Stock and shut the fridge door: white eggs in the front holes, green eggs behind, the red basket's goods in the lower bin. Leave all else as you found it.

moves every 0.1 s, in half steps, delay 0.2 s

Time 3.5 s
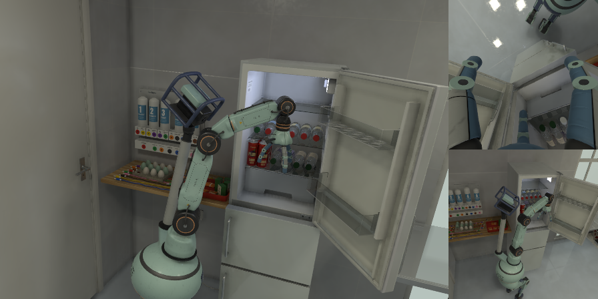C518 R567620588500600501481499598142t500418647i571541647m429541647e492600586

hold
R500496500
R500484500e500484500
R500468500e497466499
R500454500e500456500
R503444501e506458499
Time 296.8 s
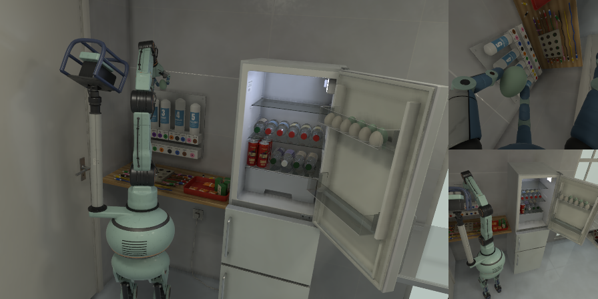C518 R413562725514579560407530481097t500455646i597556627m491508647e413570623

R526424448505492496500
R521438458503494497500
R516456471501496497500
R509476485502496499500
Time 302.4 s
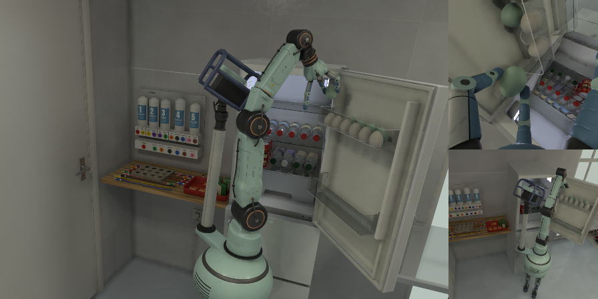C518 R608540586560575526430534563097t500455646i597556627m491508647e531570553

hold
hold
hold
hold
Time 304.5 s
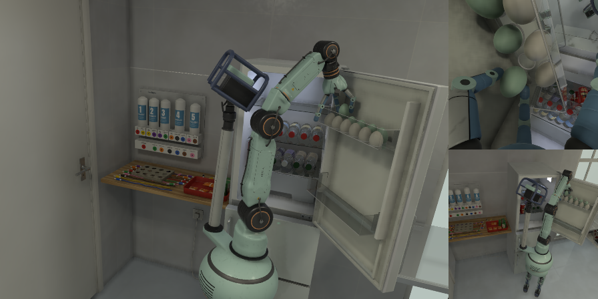C518 R621558583541590516427521565097t500455646i597556627m491508647e546570556

R500520500497500508500
R500518500497500506500
R500516500500500504500
R498514498500500504500
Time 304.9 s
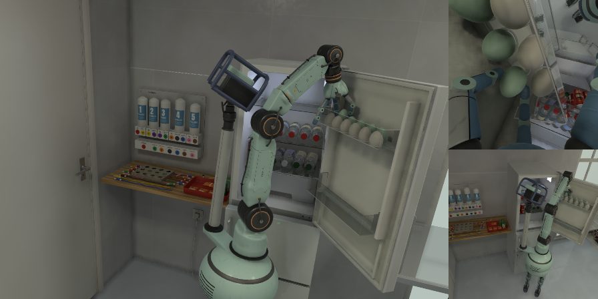C518 R621563583534593514426517565097t500455646i597556627m491508647e546570556

R498512498
R500508500500500502500
hold
hold
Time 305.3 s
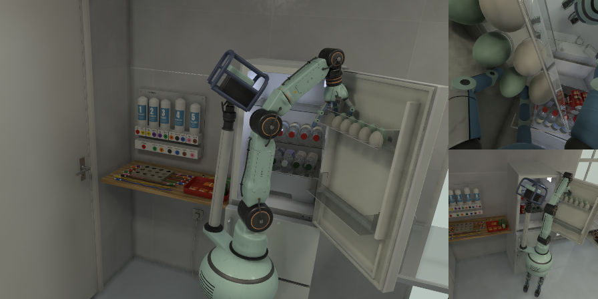C518 R621566582531594513425516565097t500455646i597556627m491508647e544570556

Rt500488500m496502500
Rt500486500
Rt500486500
Rt500494499m496502500
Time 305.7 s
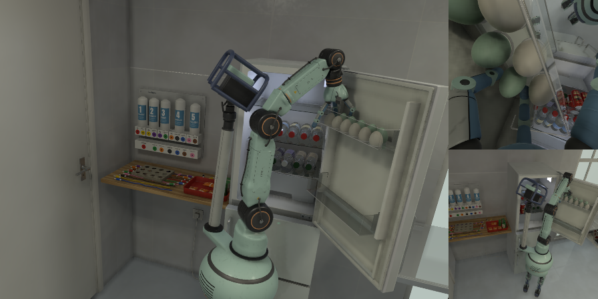C518 R621566582531594513425515565098t500453646i597556627m491508647e544570556

Rt500502500m498500500
Rt500505500
Rm499498500
Rt500503500
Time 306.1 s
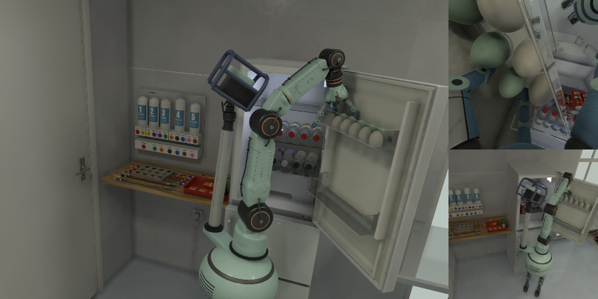C518 R621567582531594513425515565108t500443646i597556627m486510647e544570556

Rt500502500
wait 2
R498488500500500496500t500499500
R498474502501500492500
R498460502504500486500
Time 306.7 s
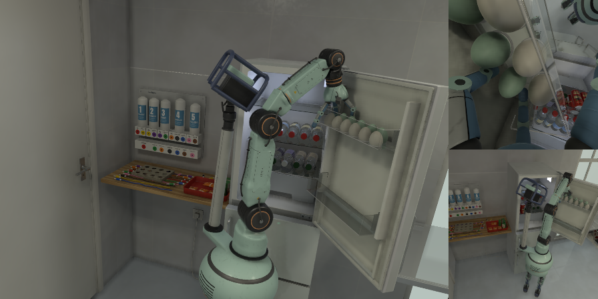C518 R621566582531594513425515565106t500447646i597556627m485509647e544570556

R502448502504500480500
R500434500507500473500
R494428497510500469500
R474430485510500469500
